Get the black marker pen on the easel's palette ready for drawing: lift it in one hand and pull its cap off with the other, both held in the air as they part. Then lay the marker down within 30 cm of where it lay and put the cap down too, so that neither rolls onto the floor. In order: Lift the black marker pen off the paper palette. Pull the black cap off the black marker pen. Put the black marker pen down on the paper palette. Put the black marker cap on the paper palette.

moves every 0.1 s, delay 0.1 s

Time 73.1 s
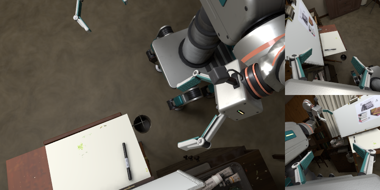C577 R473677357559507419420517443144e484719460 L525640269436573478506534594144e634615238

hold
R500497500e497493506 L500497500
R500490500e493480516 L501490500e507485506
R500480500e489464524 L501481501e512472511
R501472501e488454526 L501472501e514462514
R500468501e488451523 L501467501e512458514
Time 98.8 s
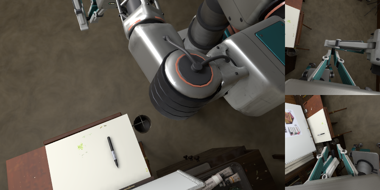C577 R454670350514574435478567571036e459653470 L464667353458591499473488595012e519594275

R506467535 L512514476497486500500
R512469538500500500500 L505519465497481500500
R518472539 L498522458496478500500
R519477535 L494523454496476500500
R517482527 L492523452495476500500
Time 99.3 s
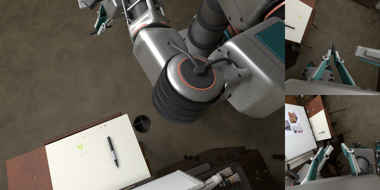C577 R457658364514574434478567571070e461647481 L469673343459591489455491589012e520595273

R512489518 L492523452495476500500
R507494509 L492523452495476500500
L492523452496475500500
L492523452496475500500
L493523451496475500500
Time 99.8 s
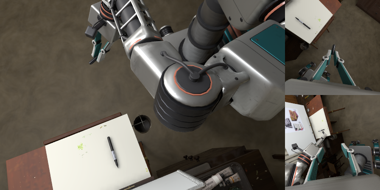C577 R462653371514574434478567571070e464645488 L466682324467590471428496569012e521598270

L493522452495476500500
L493523452495476500500
L492523452495476500500
L492522453495476500500
L493523453495476500500
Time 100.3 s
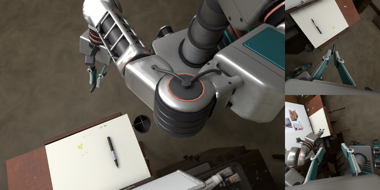C577 R462653371514574435478567571070e463645488 L463692305480588456409499541012e520603268

L493522453495476500500
L493523453496476500500
L493523452496476500500
L493523453496476501500
L493523452495476501500
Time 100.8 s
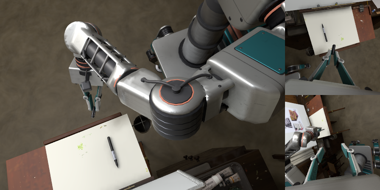C577 R462653371514574435478567571070e463645488 L460701285497585447400502507012e518611268

L493524453495477500500
L493527454495478500500
L495532455496479500500
L497537460496483501500
L500542466497488501500
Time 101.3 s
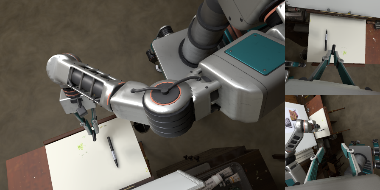C577 R462653371514574435478567571070e463645488 L457711266516581444403502475012e516622270

L502542475498493501500
L502537483
L502528490
L501519495
L501510497500500500515
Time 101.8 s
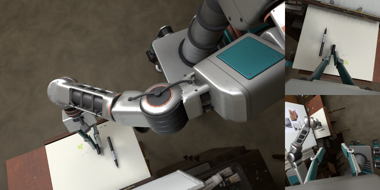C577 R462653371514574435478567571070e463645488 L458727256522580444407500463012e515635272

hold
hold
hold
L500501500
hold
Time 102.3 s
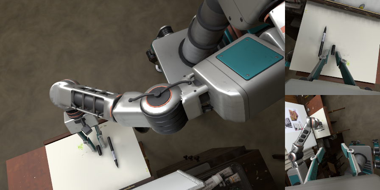C577 R462653371514574435478567571070e463645488 L458729256522580444407500463027e515636272

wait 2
L499495501
L499488503
L497475508
L495464513500500500540
L492457520500500500540
L490455526500500500540
